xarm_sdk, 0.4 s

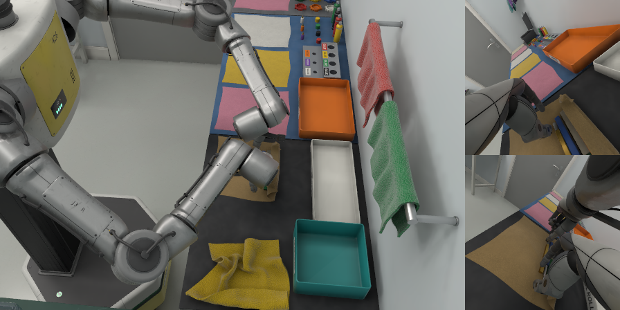R 614 -23 32, 0 2 -100, 7 100 2, 16, tips 15 28 134, 16 74 136, 7 46 80, -11 43 72. L 617 121 31, 0 2 -100, -7 -100 -2, 16, tips 15 -28 134, 16 -74 135, 7 -47 80, -11 -44 72. Base. Camera 608 -766 1036, -5 64 -77, 100 7 0
right.set_servo_cartesian([613.9, -23.5, 32.1, 179.1, -0.3, 176.0])
right.set_gripper_position(134)
right.move_thumb(14.8, 27.7, 134.2)
right.move_index(16.4, 74.0, 135.6)
right.move_middle(7.2, 46.5, 79.7)
right.move_ring(-10.6, 43.0, 71.5)
left.set_servo_cartesian([616.7, 121.1, 31.2, -178.7, -0.1, -4.2])
left.set_gripper_position(133)
left.move_thumb(14.8, -27.8, 134.5)
left.move_index(16.2, -73.9, 135.3)
left.move_middle(6.9, -46.6, 80.2)
left.move_ring(-10.7, -43.6, 71.5)
base.move(0.0, 0.0, 0.0)

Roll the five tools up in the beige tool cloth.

right.set_servo_cartesian([596.3, -25.0, 49.0, 180.1, -0.1, 167.8])
right.set_gripper_position(133)
right.move_thumb(15.1, 27.8, 134.2)
right.move_index(16.4, 73.6, 135.6)
right.move_middle(7.1, 46.6, 79.9)
right.move_ring(-10.6, 43.0, 71.6)
left.set_servo_cartesian([601.7, 126.3, 49.6, -179.7, 0.1, -14.3])
left.set_gripper_position(132)
left.move_thumb(14.7, -28.0, 134.5)
left.move_index(15.9, -74.1, 135.2)
left.move_middle(6.8, -46.7, 80.5)
left.move_ring(-10.7, -43.8, 71.5)
base.move(0.0, -0.1, 0.0)
